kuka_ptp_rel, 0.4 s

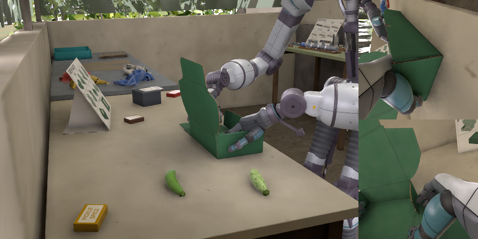R joints -4 38 -7 114 50 -35 48, 530 -221 824, 18 76 -62, 96 -29 -8, 63, tips 21 17 153, 29 100 154, 6 99 155. L joints 28 38 -45 108 40 -33 -76, 631 57 815, 82 -5 -57, 14 98 11, 4, tips 18 -46 151, 30 -71 153, 6 -71 153. Torso joints 546. Base. Camera 1411 1058 1285, -48 -83 -28, -86 51 -3

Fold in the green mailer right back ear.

R: PTP_REL {A1 -0.27, A2 -17.79, A3 2.13, A4 4.17, A5 -25.05, A6 -6.83, A7 7.16}
R: GRIP(62.0)
L: PTP_REL {A1 0.01, A2 -0.05, A3 -0.01, A4 -0.04, A5 -0.03, A6 -0.03, A7 0.00}
L: GRIP(0.0)
